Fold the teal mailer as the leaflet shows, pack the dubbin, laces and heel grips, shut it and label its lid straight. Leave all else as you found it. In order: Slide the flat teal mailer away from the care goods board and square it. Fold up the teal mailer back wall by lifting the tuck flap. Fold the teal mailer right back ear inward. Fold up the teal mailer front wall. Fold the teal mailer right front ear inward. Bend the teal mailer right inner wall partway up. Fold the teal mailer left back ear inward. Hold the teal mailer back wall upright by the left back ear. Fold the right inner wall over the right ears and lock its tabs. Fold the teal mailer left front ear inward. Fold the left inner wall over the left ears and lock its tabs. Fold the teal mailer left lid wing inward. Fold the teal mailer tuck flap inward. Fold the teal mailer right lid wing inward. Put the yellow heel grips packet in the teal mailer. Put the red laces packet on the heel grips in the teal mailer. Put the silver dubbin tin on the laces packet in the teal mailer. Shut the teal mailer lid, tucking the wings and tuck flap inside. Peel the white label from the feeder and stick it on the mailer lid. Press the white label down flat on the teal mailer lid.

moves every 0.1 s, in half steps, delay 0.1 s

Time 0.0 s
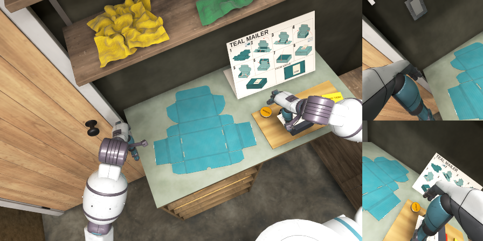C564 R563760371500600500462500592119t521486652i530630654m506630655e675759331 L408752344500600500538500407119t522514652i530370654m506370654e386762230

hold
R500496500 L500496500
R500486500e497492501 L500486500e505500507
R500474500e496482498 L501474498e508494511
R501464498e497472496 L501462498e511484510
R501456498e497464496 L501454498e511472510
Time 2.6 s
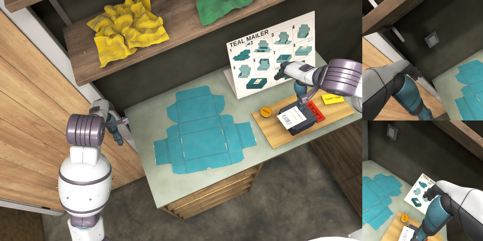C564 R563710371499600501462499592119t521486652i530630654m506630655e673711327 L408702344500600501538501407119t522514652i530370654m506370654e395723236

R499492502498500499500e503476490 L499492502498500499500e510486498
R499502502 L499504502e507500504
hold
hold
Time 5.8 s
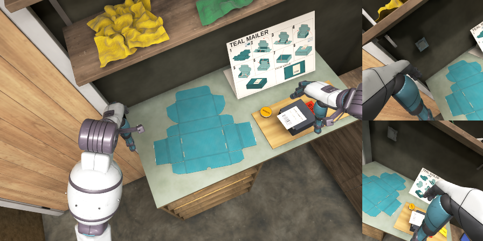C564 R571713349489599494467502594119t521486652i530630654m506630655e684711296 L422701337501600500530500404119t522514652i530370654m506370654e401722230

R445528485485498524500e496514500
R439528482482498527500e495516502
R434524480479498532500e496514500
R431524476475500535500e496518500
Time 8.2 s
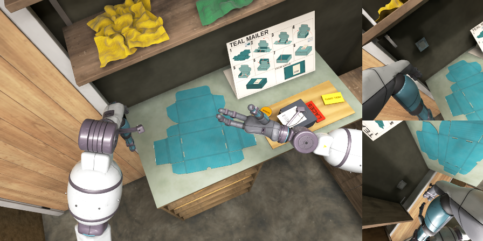C564 R517708357444425535424563516119t521486652i530630654m506630655e674739294 L422701337501600500530500404119t522514652i530370654m506370654e401722230

R535500536423514562500e488514501
R536498530428510562500e487514503
R535496525431508564500e487510504
R532500521435506565500e486510506
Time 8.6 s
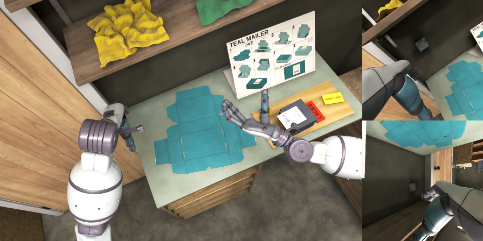C564 R525708364475434571406533498119t521486652i530630654m506630655e672742295 L422702337501600500530500404119t522514652i530370654m506370654e401722230

R528502519438506565500e482506509
R524508519438506565500e480504512
R522516518438506565500e482500513
R519524516436506564500e481498515
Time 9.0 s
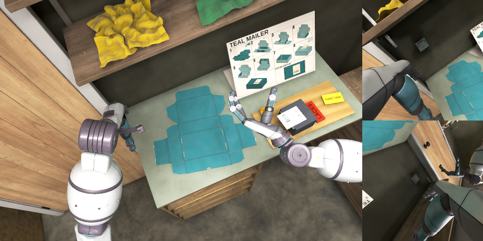C564 R532711370502468595401486497119t521486652i530630654m506630655e669742297 L422702337501600500530500404119t522514652i530370654m506370654e401722230

R513530514437508562500e477496518
R508536511438510560500e476494521
R505540507438512558500e476490521
R504544502440514555500e476486521
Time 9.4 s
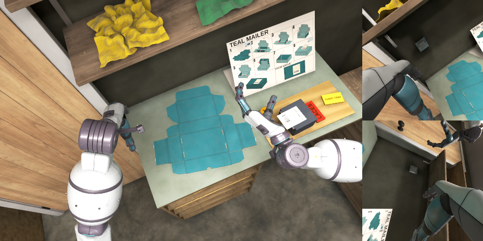C564 R535720373511515598416448517119t521486652i530630654m506630654e664741300 L422702337501600500530500404119t522514652i530370654m506370654e401722230

R500540496442516551500e475484523
R497542492445518546500e474484525
R499540488449522541500e473484522
R498538486451524538500e473482522
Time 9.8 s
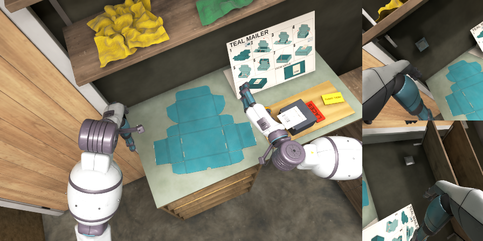C564 R535731371508559580445436553119t521486652i530630654m506630654e659738305 L422702337501600500530500404119t522514652i530370654m506370654e401722230

R500532482456524533500e476482521
R501530480459524528500e478484520
R501522480465524525500e477484519
R501518480468524522500e477482518
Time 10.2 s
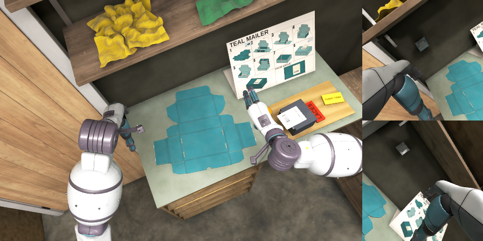C564 R535738367504579561467444576119t521486652i530630654m506630654e655735309 L422702337501600500530500404119t522514652i530370654m506370654e401722230

R504520479470522518500e481486515
R504514479475520514500e482486513
R503512481478520511500e482486513
R504508484481518511500e483486511
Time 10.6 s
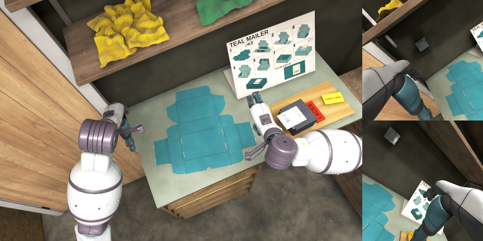C564 R536742361501590543488458590119t521486652i530630654m506630654e651732311 L422701337501600500530500404119t522514652i530370654m506370654e401722230

R503508486483514507500e486490511
R504504488487512504500e488492510
R503502490489510503500e489492508
R504502493492508503500e493494505
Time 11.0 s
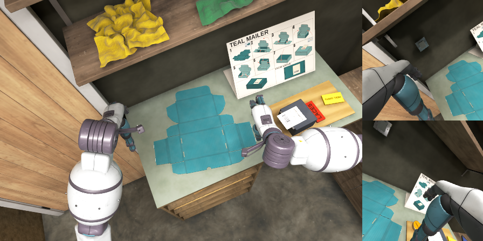C564 R536743358500594534497466594119t521486652i530630654m506630654e649730313 L422702337501600500530500404119t522514652i530370654m506370654e401722230

R502502496495506502500e495496502
hold
hold
R499502497
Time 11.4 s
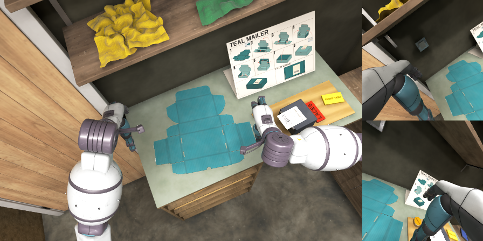C564 R536744358500595531501469595119t521486652i530630654m506630654e649730313 L422702337501600500530500404119t522514652i530370654m506370654e401722230

hold
hold
hold
hold
Re492530494
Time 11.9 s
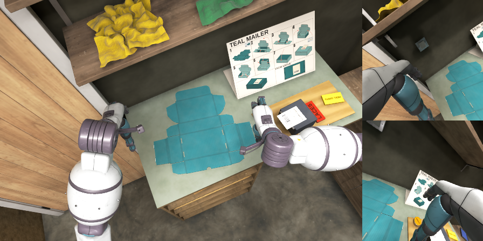C564 R536744357500595531501469595119t521486652i530630654m506630654e648730313 L422702337501600500530500404119t522514652i530370654m506370654e401722230

Re482558486
Re474576480
Re472576476
Re466576474
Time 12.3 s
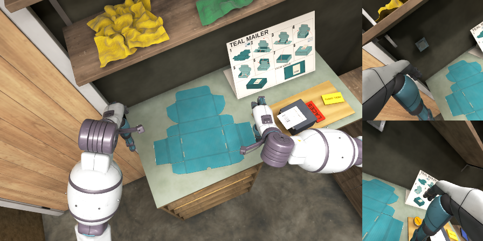C564 R536744357500595530501470595119t521486652i530630654m506630654e644743310 L422701337501600500530500404119t522514652i530370654m506370654e401722230

R500500500e465574473
Re461572471
Re457572469
Re452570466
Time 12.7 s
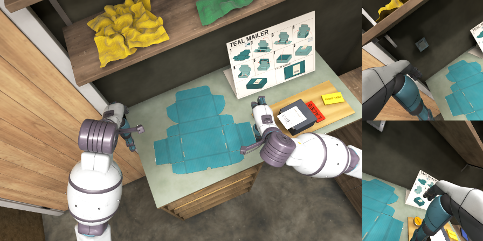C564 R537744357500595530501470595119t521486652i530630654m506630654e636758304 L422702337501600500530500404119t522514652i530370654m506370654e401722230

Re450568465
Re447566464
Re443564462
R497500501e440560460
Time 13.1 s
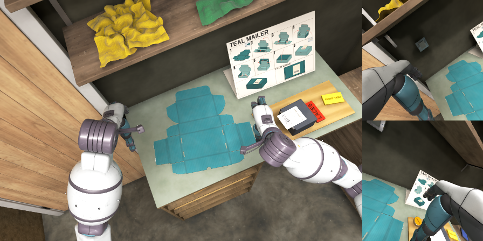C564 R537744357500595530501470595119t521486652i530630654m506630654e625771296 L422702337501600500530500404119t522514652i530370654m506370654e401722230

Re440554460
R500500500e458536472
Re484516487
hold
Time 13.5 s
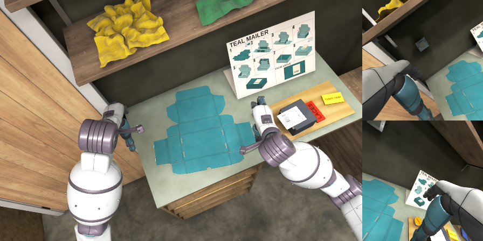C564 R536744357500595530501470595119t521486652i530630654m506630654e617779291 L422702337501600500530500404119t522514652i530370654m506370654e401722230

hold
hold
hold
L500504504500502500500
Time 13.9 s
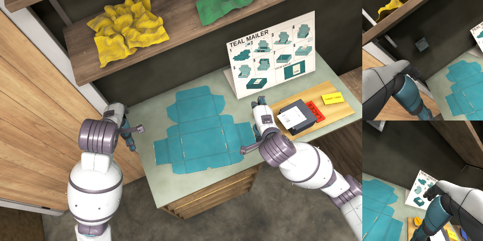C564 R537744357500595531501469595119t521486652i530630654m506630654e617779291 L422702337501600500529500404119t522514652i530370654m506370654e401722230

L505514516500508500500
L510534537501518498500
L517554558504526497500e511520510
L522574575506534496500e513526509
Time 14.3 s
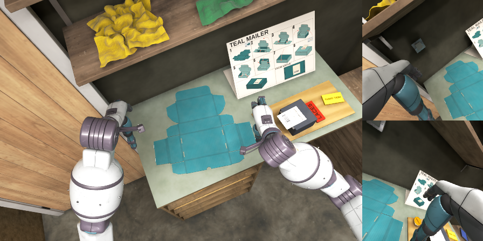C564 R537744357500595531501469595119t521486652i530630654m506630654e617779291 L425709346502600501516501401119t522514652i530370654m506370654e403724232

L526590585509540496500e517532511
L530604594513542496500e522540514
L531612597518542496500e524544515
L529618596521538495500e526546511
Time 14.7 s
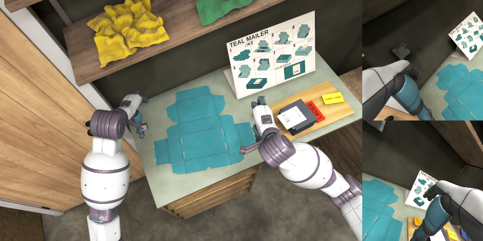C564 R537744357500595531501469595119t521486652i530630654m506630654e617779291 L431730365506599508487509401119t522514652i530370654m506370654e407731235

L526618590525532495500e526546511
L521612581526526498500e526544507
L517604567525520499500e524542506
L510588555522514500500e519534503
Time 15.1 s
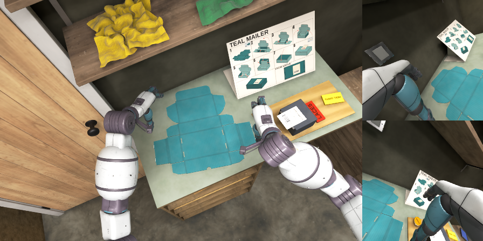C564 R536744357500595531501469595119t521486652i530630654m506630654e617779291 L436752381510597522470524408119t522514652i530370654m506370654e413739238

L506572541518510500500e514528503
L502548526512506502500e511520501
L502524514e506512501
Le503504499
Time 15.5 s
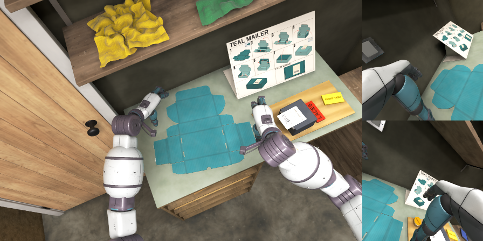C564 R536744357500595531501469595119t521486652i530630654m506630654e617779291 L436760386511595529467530411119t522514652i530370654m506370654e415743239

L500502500
hold
hold
hold
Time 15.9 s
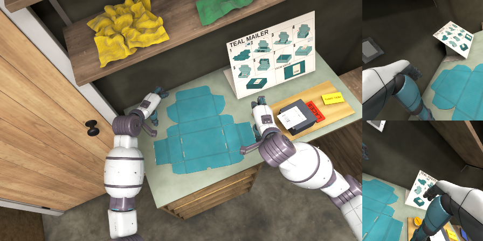C564 R537744357500595531501469595119t521486652i530630654m506630654e617779291 L436760386511595529467531411119t522514652i530370654m506370654e415743239

R489516526t500501500i500499500m500499500 L500516496t500499500i500501500m500501500
R479530550t500504501i500496501m500495500 L501530489t500496501i500504501m500505500
R473542565t500508501i500493501m500492500 L498542486t500492501i500508501m500508500
R473542565t500510501i500490501m500490500 L497540487t500490501i500510501m500510500
